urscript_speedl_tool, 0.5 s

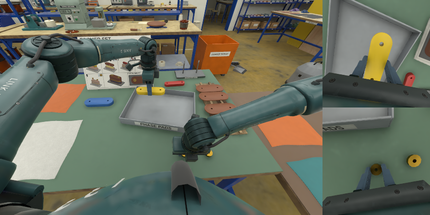R 92 459 209, 0 98 20, 100 0 -1, 28. L -55 378 503, 0 100 0, 4 0 100, 45. Base. Head 8 45. Camera 1316, 0 71 71, 100 0 0

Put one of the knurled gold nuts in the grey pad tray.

speedl(in_tool([0.012, 0.000, -0.064, 0.00, 0.00, 0.00]), a=5) # right
rq_move(255) # right
speedl(in_tool([0.000, 0.001, 0.068, -0.02, -0.02, 0.00]), a=5) # left
rq_move(172) # left
set_base([0.000, 0.000, 0.000])
set_head([0.00, 0.00])
